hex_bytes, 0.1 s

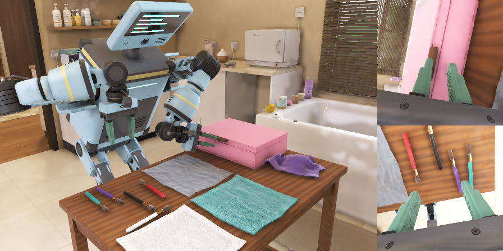R -223 346 953, 0 100 0, -72 0 -69, 62. L 87 471 1223, 90 33 29, -26 93 -25, 22. Base. Camera 1287, -1 31 95, 100 3 0

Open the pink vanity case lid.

8008008008008008006EC7FE808802800800800CC7800800800
